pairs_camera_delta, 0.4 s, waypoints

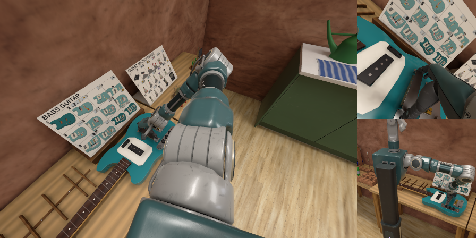R -187 83 802, 0 58 81, -86 -41 30, 96, tips 15 -19 120, 21 111 122, 4 109 124, -12 101 121, -28 101 104. Base. Head -74 53. Camera 771, 0 -60 -80

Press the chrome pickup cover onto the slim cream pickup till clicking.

position x=+0 y=-8 z=-11 rotation rx=-0.2 ry=+0.4 rz=-0.2 thumb thumb_x=+0 thumb_y=-5 thumb_z=-3 index index_x=+0 index_y=+6 index_z=-3 middle middle_x=+0 middle_y=+6 middle_z=-3 ring ring_x=+0 ring_y=+6 ring_z=+0 little little_x=+0 little_y=+6 little_z=-4 | base forward=+0 left=+0 turn_left=+0.0
